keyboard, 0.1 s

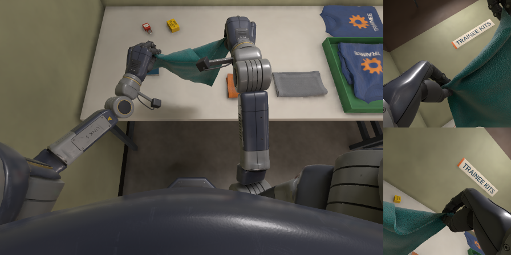R 111 438 459, 0 82 58, -1 -58 82, 0, tips 16 44 123, 19 58 126, 4 57 125, -12 51 122, -27 53 109. L -123 518 478, 29 53 80, -18 85 -50, 0, tips 14 -41 125, 23 -53 127, 5 -53 126, -13 -47 121, -28 -49 110. Base. Head 0 69. Camera 855, 0 93 36, 100 0 0

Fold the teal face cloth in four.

L> thumb -1 14 6 index 0 -10 4 middle -1 -7 2 ring 0 -4 0 little 0 -5 0
